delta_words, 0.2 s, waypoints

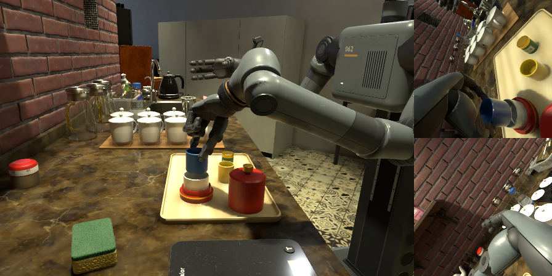R 6 37 907, -55 1 -83, -83 11 55, 96, tips 17 -13 122, 29 106 124, 6 107 125, -18 107 121. L -19 206 597, -41 90 -15, 49 7 -87, 30, tips 16 -14 124, 26 -74 125, 6 -45 63, -14 -43 56. Camera 327, 1 29 96, 100 -2 0

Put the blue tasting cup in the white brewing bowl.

R right 0 L left 1 down 5 away 1 close 15t502486498i499515497m500500500r500500500
